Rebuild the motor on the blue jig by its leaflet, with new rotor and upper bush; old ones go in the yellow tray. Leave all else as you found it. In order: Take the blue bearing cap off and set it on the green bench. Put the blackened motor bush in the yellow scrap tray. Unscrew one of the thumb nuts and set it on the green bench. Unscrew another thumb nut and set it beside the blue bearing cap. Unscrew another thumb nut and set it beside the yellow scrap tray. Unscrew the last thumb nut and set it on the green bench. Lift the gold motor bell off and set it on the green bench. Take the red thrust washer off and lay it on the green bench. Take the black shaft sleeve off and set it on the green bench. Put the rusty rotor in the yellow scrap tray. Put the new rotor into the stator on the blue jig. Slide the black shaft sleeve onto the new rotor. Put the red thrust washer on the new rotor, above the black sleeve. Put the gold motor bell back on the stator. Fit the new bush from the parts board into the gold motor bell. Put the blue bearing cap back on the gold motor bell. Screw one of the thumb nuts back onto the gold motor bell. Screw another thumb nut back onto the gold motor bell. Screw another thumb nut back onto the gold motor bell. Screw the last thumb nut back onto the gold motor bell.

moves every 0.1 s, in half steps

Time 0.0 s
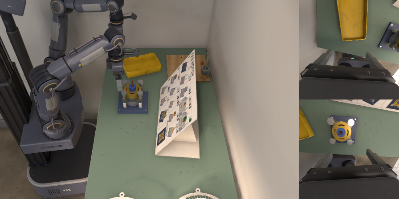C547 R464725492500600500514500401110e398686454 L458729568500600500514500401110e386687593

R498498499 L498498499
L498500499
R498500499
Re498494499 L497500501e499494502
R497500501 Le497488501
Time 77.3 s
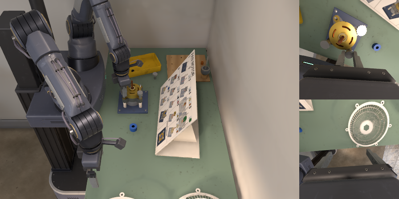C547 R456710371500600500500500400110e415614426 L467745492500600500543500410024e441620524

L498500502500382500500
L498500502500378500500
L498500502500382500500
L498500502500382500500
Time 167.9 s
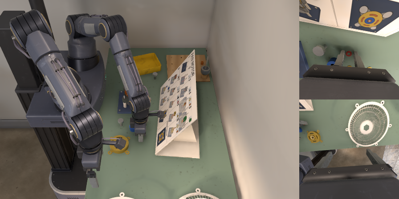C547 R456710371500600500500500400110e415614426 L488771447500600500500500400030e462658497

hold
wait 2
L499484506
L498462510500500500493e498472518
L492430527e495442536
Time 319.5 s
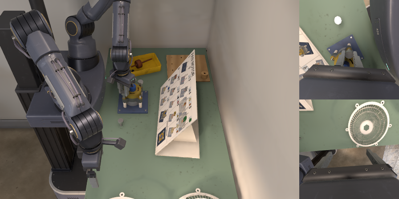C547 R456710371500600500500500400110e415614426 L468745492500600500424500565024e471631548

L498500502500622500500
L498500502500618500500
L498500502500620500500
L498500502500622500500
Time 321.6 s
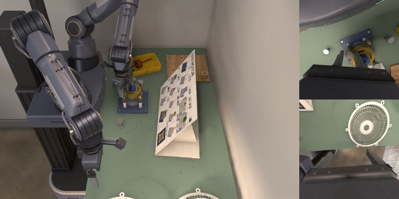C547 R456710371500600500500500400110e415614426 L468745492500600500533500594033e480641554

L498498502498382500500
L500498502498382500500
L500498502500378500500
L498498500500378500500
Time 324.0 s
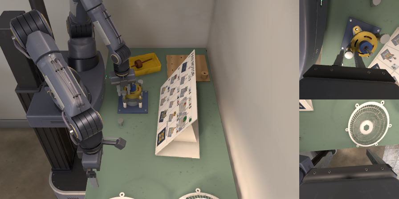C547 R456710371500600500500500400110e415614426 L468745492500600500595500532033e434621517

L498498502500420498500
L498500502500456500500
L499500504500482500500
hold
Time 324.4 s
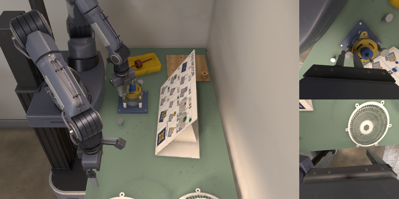C547 R456710371500600500500500400110e415614426 L468745492500600500581500559024e429622513

L500498502
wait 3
L500498502498534500500
L500498502500572500500
L500498502500596500500
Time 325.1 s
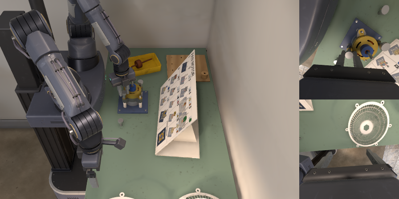C547 R456710371500600500500500400110e415614426 L468745492500600500593500536024e431621516

L500498502500610500500
L500498502500618500500e547494540
L500498502500620500500
L500498502498618500500
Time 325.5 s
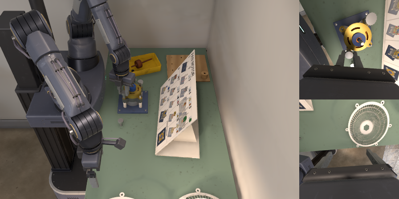C547 R456710371500600500500500400110e415614426 L468745492500600500588500452024e441620523

L500498502500618500500
L500498502500618500500
L500498502500618502500
L500498502500620502500
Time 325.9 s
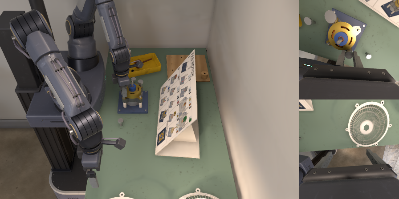C547 R456710371500600500500500400110e415614426 L468745492500600500518500402024e449621530

L500498502500618500500
L500498502500618500500
L500498502500620500500
L500498502500620500500
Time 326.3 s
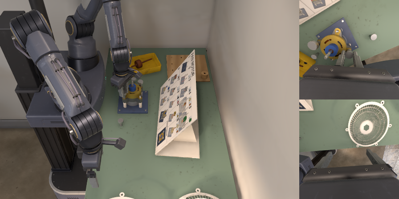C547 R456710371500600500500500400110e415614426 L468745492500600500435500424024e457623537

L500498502500620500500
L500498502500622500500
L500498502500622500500
L499498504500618500500
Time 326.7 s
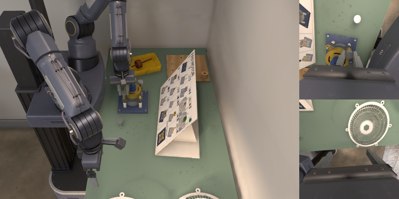C547 R456710371500600500500500400110e415614426 L468746492500600500400500505024e465628543

L499498504500618500500
L500498502500620500500
L500498502500620500500
L500498502500620500500
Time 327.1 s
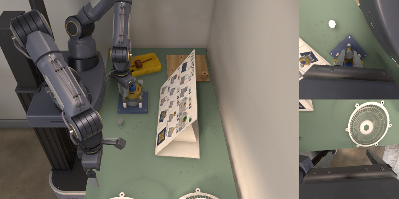C547 R456710371500600500500500400110e415614426 L467746492500600500441500581024e473633548

L500498502500618500500e534534525
L500498502500618500500
L500498502500622500500
L500498502500620500500
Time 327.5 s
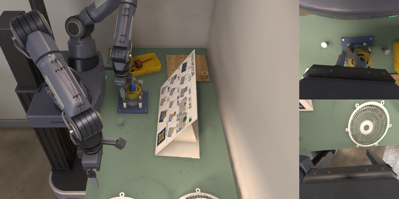C547 R456710371500600500500500400110e415614426 L467746492500600500525500597024e479640553

L500498502500622500500
L497498504500622500500
L495500505500614500500
L497500505500584500500
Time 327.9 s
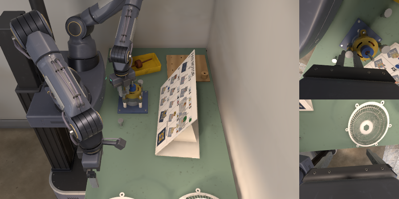C547 R456710371500600500500500400110e415614426 L468745491500600500590500543025e484646557

L499500506500548500500
L499500506502522500500
hold
hold
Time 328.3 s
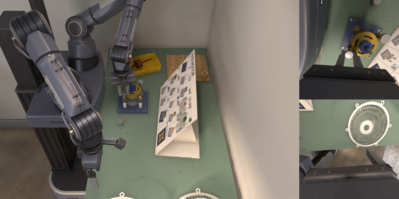C547 R456710371500600500500500400110e415614426 L468745492500600500597500523024e485648558

L499500504500502500511
hold
hold
hold
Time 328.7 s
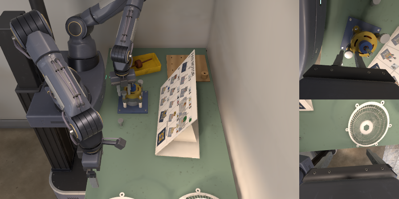C547 R456710371500600500500500400110e415614426 L468746492500600499598500522035e485648558

hold
hold
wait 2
L497484504500494500500
L497464504500484500500e490484510
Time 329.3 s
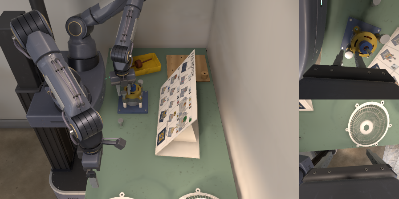C547 R456710371500600500500500400110e415614426 L468745492500600500597500523035e485647558

L497444504500460500500e478466518
L500432508500432500500e463452523
L503438527500412500500
L507452546500400500500
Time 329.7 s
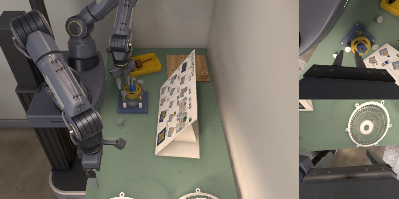C547 R456710371500600500500500400110e415614426 L468732494500600499576500564035e477638564

L509476563500396500500
L513494574500394500500
L515506577502394500500
L513510576502394500500
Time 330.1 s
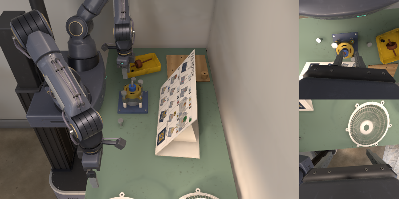C547 R456710371500600500500500400110e415614426 L471729509500600500507500600035e464628574

L511510576500396500500
L513510576500396500500
L515512577500394500500
L513518574500392500500
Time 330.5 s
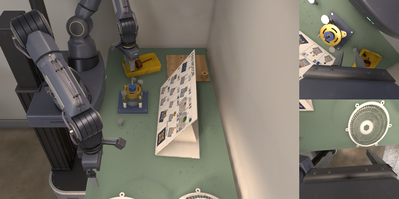C547 R456710371500600500500500400110e415614426 L475732525500600500434500575035e453622581

L509532563500394500500
L508548549500394500500
L504564529500394500500
L501570513500398500500
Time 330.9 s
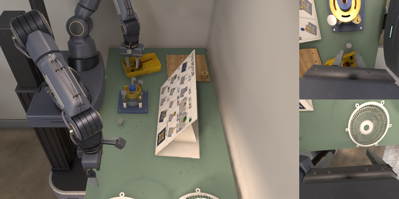C547 R456710371500600500500500400110e415614426 L477742536500600499400500505035e454622579

L499574506502408500500
L498566502502428500500e555524444
L498548500500456498500e540520457
L498530502500480498500e525514470
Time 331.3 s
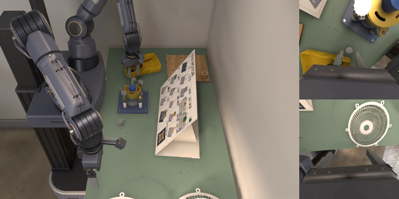C547 R456710371500600500500500400110e415614426 L477756536500600500412500453035e465627568

L496512501
L498504502
hold
hold
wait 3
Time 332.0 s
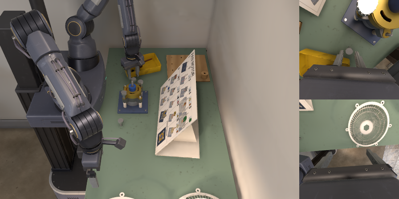C547 R456710371500600500500500400110e415614426 L477758536500600500413500451035e467628566

L498514502
L498528502
L500530502
L498522502
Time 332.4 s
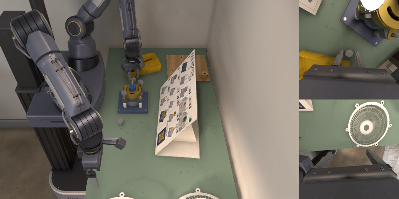C547 R456710371500600500500500400110e415614426 L477763536500600500413500451035e470631562

L498512502
hold
hold
hold
L498498502500498500465
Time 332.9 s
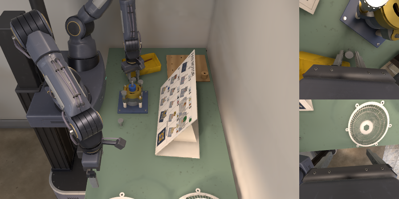C547 R456710371500600500500500400110e415614426 L477765536500600500413500451035e471632560

hold
hold
hold
hold
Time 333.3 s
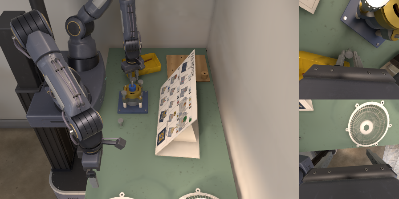C547 R456710371500600500500500400110e415614426 L477764536500600500413500450024e471631560

hold
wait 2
L498488500
L498474500498494500500
L498464498498476500500
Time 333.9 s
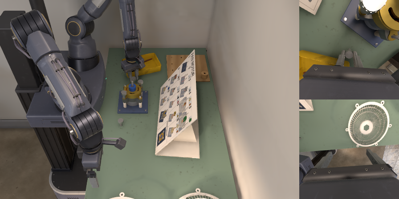C547 R456710371500600500500500400110e415614426 L477762536500600500414500449024e469630562

L495462495500454500500
L494464491500428500500
L493464486500404500500
L491466482500394500500
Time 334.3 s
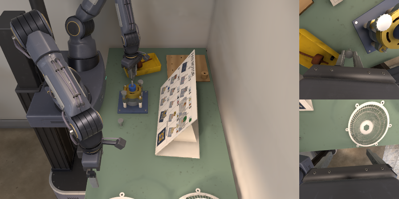C547 R456710371500600500500500400110e415614426 L476754534500600500451500413024e461624562

L492468480500388500500
L491470476498384500500
L489474473498388500500
L487476473500386502500
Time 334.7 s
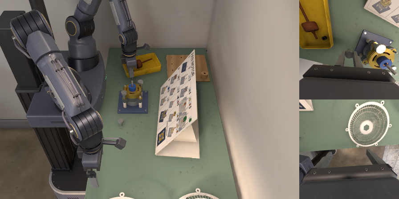C547 R456710371500600500500500400110e415614426 L474748528500600500532500405024e453618555

L487476473500386502500
L488476471500386500500e462484466
L488476471500388500500
L487476473500386500500
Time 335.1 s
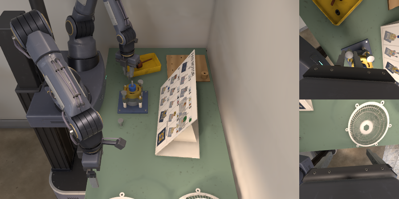C547 R456710371500600500500500400110e415614426 L472743522500600500593500462024e445615547

L487478473500384500500
L488478471500386498500
L488478471500392498500
L488482471500412500500e450500453
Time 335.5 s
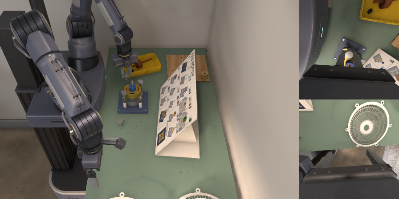C547 R456710371500600500500500400110e415614426 L469738515500600500590500544024e434613538

L487492473500432500500e453506443
L491506482500460500500e472510449
L495516493498482500500e492512462
L498514500498494500500e502506480
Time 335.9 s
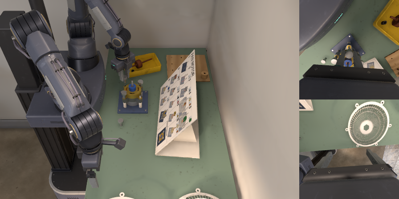C547 R456710371500600500500500400110e415614426 L468739511500600500570500572024e427615528

Le503502495
hold
hold
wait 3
L500506502
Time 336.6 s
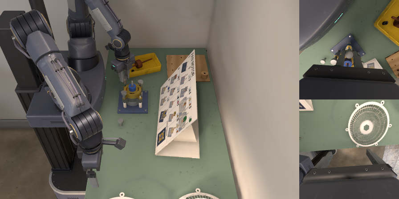C547 R456710371500600500500500400110e415614426 L468739511500600500569500572024e428615527

L500514502
L498518502e505512476
L498518502
L498516502
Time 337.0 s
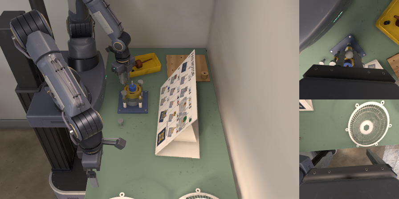C547 R456710371500600500500500400110e415614426 L468743511500600500569500572024e429617523

L498512502
L500506502
hold
hold
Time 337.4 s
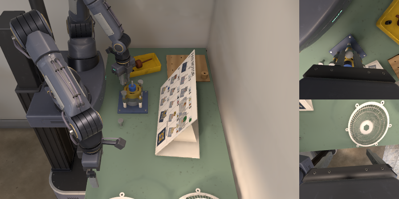C547 R456710371500600500500500400110e415614426 L468744511500600500569500572024e431618522

L500502502500534500500
L500502502500572500500
L500502502500600500500
L500502502500612500500
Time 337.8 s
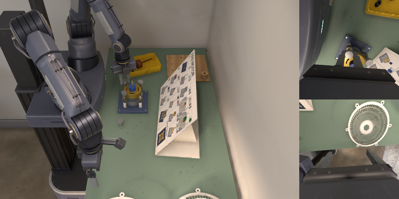C547 R456710371500600500500500400110e415614426 L468745511500600500597500525024e434617527

L500502502500620500500
L500502502500622500500
L500502502500622500500
L502502502498620500500
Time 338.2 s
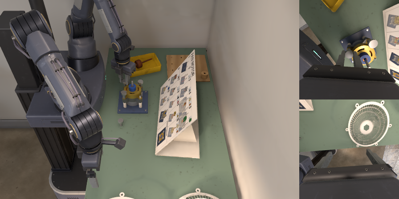C547 R456710371500600500500500400110e415614426 L467745511500600500580500440024e441616534

L502502502498620500500
L502502502500624500500
L502502502500620500500
L502502500498622500500
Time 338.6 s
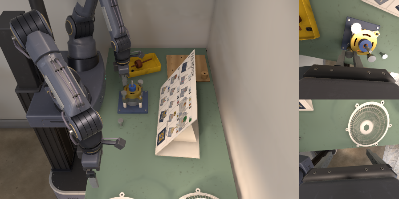C547 R456710371500600500500500400110e415614426 L467745511500600500503500400024e447617542

L502502500498622500500
L502502500500622500500
L502502500498622500500
L502502500498620500500
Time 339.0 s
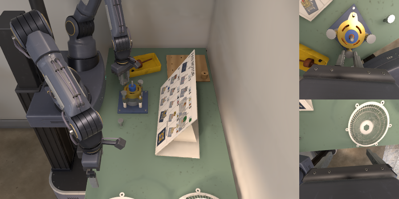C547 R456710371500600500500500400110e415614426 L467745511500600500424500435024e454619550

L502502498498620500500
L500502498498620500500
L500502498498622500500
L500502498498622500500
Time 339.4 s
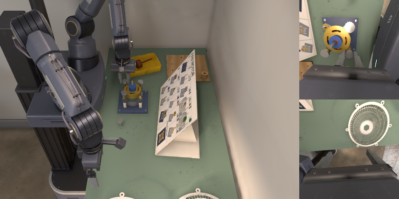C547 R456710371500600500500500400110e415614426 L468745511500600500402500519024e460623556

L500502498498622500500
L500502498500620500500e536528532
L498502498500622500500
L498502500498622500500
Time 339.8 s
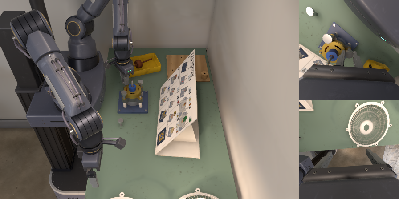C547 R456710371500600500500500400110e415614426 L468745511500600500453500588024e467628563

L498502500500620500500
L498502500500622500500
L498502500500620500500
L498502500500622500500
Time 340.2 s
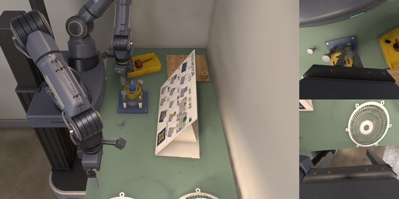C547 R456710371500600500500500400110e415614426 L468745511500600500540500592024e472633568

L498502502500620500500
L498502502500616500510
L500502502500584500509
L500502502500546500500
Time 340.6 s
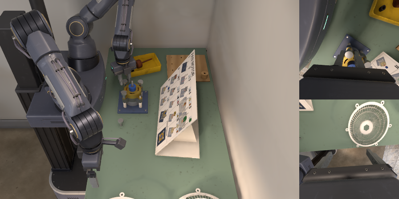C547 R456710371500600500500500400110e415614426 L468745511500600500590500543034e476638572

L498502502500520500500
L498498502500506500500
hold
hold
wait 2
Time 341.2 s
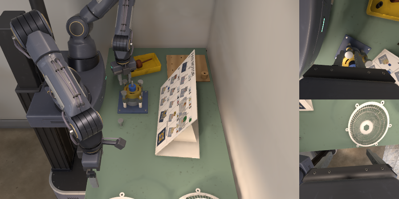C547 R456710371500600500500500400110e415614426 L468745511500600500592500539033e477639573

L498500502500466500500
L498500502500428500500
L500500502500400500500
L500498502500388500500
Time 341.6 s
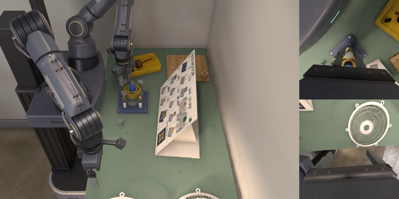C547 R456710371500600500500500400110e415614426 L468745511500600500565500576033e474636570

L498498502500384500500
L498498502500382500500e480476479
L498500502500382500500
L500500502500382500500
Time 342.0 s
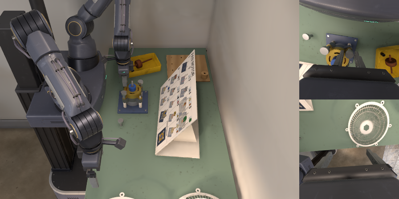C547 R456710371500600500500500400110e415614426 L468745511500600500482500598033e470630565

L498498502500382500500
L498498502500380500500
L497498504500380500500
L498498502500380500500
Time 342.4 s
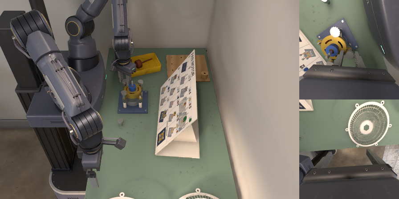C547 R456710371500600500500500400110e415614426 L468745511500600500412500548033e464625560

L498498502500380500500
L498498502500380500500
L497500504500382500500
L498500502500382500500
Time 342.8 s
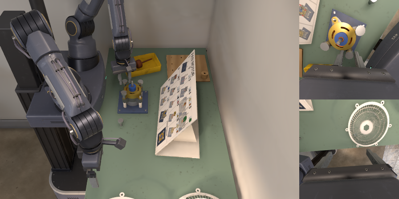C547 R456710371500600500500500400110e415614426 L468745511500600500408500461033e458621553

L498498502500380500500
L500498502500382500500
L498498502500380500500
L498500502500380500500
